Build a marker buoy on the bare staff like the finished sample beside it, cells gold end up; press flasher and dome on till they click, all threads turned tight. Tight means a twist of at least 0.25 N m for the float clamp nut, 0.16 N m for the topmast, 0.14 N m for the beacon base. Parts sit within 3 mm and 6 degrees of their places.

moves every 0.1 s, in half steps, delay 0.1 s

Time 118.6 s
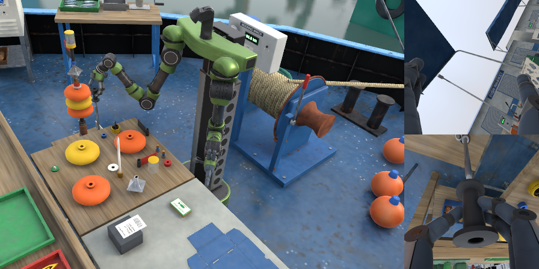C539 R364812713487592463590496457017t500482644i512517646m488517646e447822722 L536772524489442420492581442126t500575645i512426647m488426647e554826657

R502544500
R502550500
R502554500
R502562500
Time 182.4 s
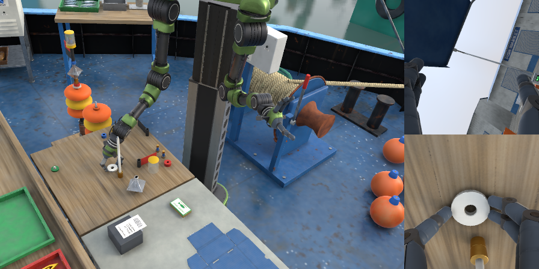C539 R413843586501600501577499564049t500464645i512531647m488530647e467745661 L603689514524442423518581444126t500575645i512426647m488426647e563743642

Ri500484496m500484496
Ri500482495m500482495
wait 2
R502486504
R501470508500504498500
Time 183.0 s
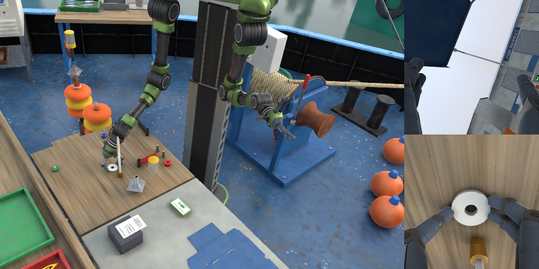C539 R414843587501600501577499564047t500466645i512530646m488529646e467745662 L603689514524442423518581444126t500575645i512426647m488426647e563743642

R492454521500514500500
R482446543500524500500
R467444575500536500500
R455444606500544500500
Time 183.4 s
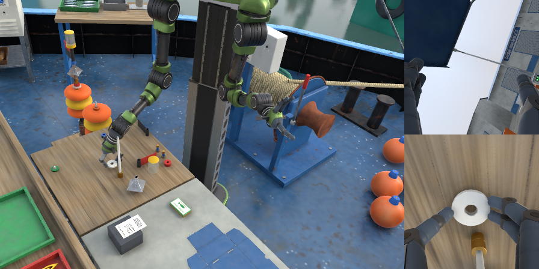C539 R411835592501600501583498556047t500466645i512530646m488529646e470746667 L603689514524442423518581444126t500575645i512426647m488426647e563743642

R444446632500550500500
R437448647500552500500
R434450655502552500500
R432452659502552500500
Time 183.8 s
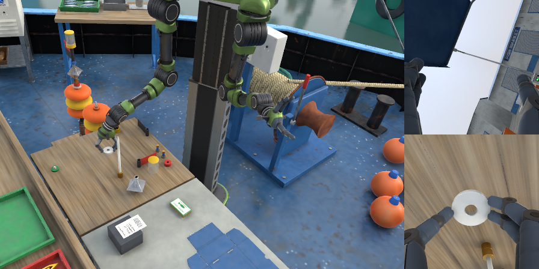C539 R402827612502600500595498532047t500466645i512530646m488529646e478745674 L603689514524441423518581444126t500575645i512426647m488426647e563743642

R430454660502552500500
R430454660502554500500
R428454660502554502500
R428454662502556502500
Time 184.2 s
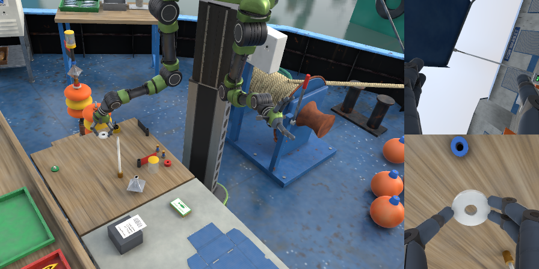C539 R392821633503600499600498508047t500466645i512530646m488529646e482745674 L603689514524442423518581444126t500575645i512426647m488426647e563743642

R428454662502556500500
R428454662502554500500
R428450662504552500500
R430452662504550500500
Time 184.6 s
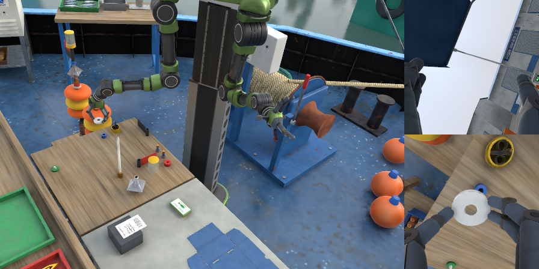C539 R381814657502600498598498480047t500466645i512530646m488529646e481745669 L603689514524442423518581444126t500575645i512426647m488426647e563743641

R431458665504548500500
R437468667502548500500
R445488668502544500500
R453508665502540500500
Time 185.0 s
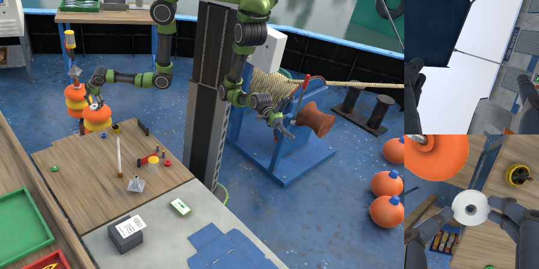C539 R370808681502600498589498455047t500466645i512530646m488529646e472746667 L603689514524441423518581444126t500575645i512426647m488426647e563743641

R465526651502534500500
R474536634502528500500
R484538609502522500500
R490536585502516500500
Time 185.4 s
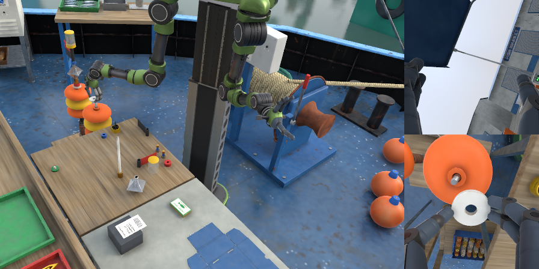C539 R364812703502600498580497440047t500466645i512530646m488529646e461745669 L603689514524441423518581444126t500575645i512426647m488426647e563743641

R495524556
hold
hold
hold
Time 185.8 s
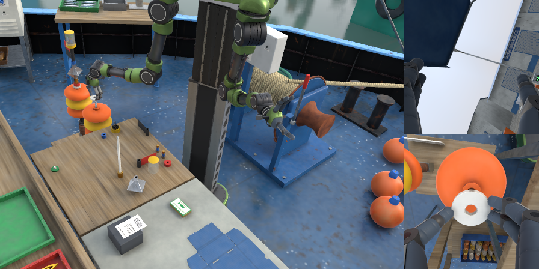C539 R363816712502600498577497436047t500466645i512530646m488529646e455744672 L603689514524441423518581444126t500575645i512426647m488426647e563743642

hold
R504508498502500504500
R506516499
R508526497502500504500
R506528499502500504500
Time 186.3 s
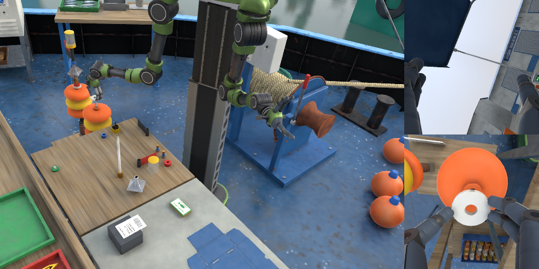C539 R363817712501600499577499436047t500466645i512530646m488529646e456744672 L603689514524441423518581444126t500575645i512426647m488426647e563743642

R506530499
R504532500
R502542500
R502548500
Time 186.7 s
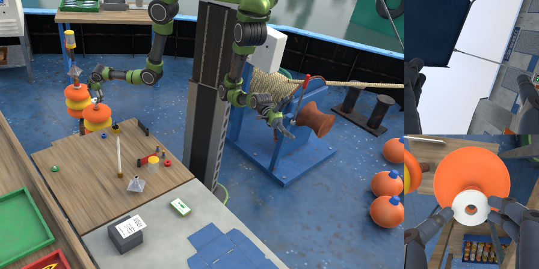C539 R364822712499600500577500436047t500466645i512530646m488529646e456744672 L603689514524441423518581444126t500575645i512426647m488426647e563743642

R502548500
R502542500
R500532500
R500524500
